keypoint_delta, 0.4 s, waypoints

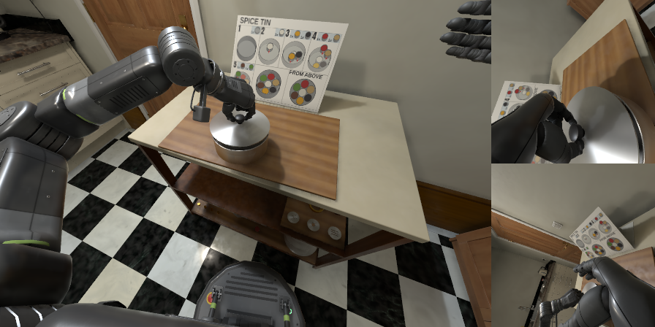R 322 48 265, -99 -11 5, 2 27 96, 96, tips 15 -12 123, 21 106 124, 4 106 125, -13 107 122, -28 104 102. L -24 302 400, -7 93 36, -98 0 -18, 12, tips 15 -29 124, 16 -67 125, 6 -45 63, -10 -42 56, -22 -42 51. Camera 428, -1 80 61, 100 2 0

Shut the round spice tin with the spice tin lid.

R500500500500500500500500500 L501509501512500502489500498t502490497i501510497m500500500r500500500l501501501
